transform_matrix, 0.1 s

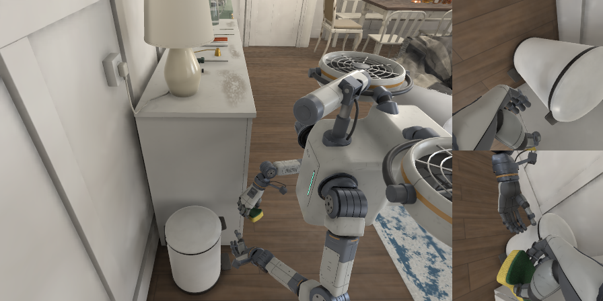R 242 -157 399, -3 -15 -99, 74 66 -12, 42, tips 16 12 125, 21 70 126, 4 68 126, -13 64 123, -27 64 109. L 316 -45 363, 33 -94 -3, -17 -9 98, 50, tips 15 -15 125, 21 -79 125, 4 -79 125, -12 -80 122, -27 -82 109. Camera 384 665 1360, -2 -80 -60, -100 2 2
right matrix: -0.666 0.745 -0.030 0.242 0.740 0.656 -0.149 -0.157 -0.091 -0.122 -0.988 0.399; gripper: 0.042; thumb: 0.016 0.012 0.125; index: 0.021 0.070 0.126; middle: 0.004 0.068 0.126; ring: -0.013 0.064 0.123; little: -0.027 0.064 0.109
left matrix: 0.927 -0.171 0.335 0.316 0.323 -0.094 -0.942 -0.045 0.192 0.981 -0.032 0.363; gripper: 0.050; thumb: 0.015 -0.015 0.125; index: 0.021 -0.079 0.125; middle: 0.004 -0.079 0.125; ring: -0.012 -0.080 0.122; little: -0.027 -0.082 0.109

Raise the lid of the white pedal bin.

right matrix: -0.666 0.745 -0.030 0.243 0.740 0.656 -0.149 -0.157 -0.091 -0.121 -0.988 0.398; gripper: 0.027; thumb: 0.015 0.020 0.125; index: 0.021 0.067 0.125; middle: 0.004 0.066 0.125; ring: -0.013 0.063 0.122
left matrix: 0.927 -0.171 0.335 0.317 0.323 -0.094 -0.942 -0.046 0.192 0.981 -0.032 0.363; thumb: 0.015 -0.014 0.125
